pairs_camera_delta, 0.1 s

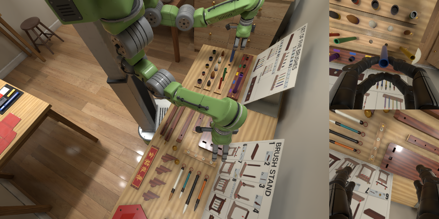R 219 131 683, 15 47 87, 7 -88 47, 126, tips 18 -74 147, 18 74 147, -18 74 147, -18 -74 147. L 421 -358 936, 15 47 87, 28 -87 42, 10, tips 19 12 145, 18 -14 145, -18 -4 141, -18 5 141. Base. Camera 866, -15 -47 -87

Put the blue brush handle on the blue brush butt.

R: position x=+0 y=+0 z=+0 index index_x=+0 index_y=+0 index_z=+0 middle middle_x=+0 middle_y=+0 middle_z=+0 ring ring_x=+0 ring_y=+0 ring_z=+0 | L: position x=+4 y=+30 z=-26 rotation rx=+0.2 ry=+1.0 rz=+2.5 grip=-10 thumb thumb_x=+0 thumb_y=-32 thumb_z=-20 index index_x=+0 index_y=+45 index_z=-33 middle middle_x=+0 middle_y=+32 middle_z=-25 ring ring_x=+0 ring_y=-33 ring_z=-24 | base forward=+0 left=+0 turn_left=+0.0
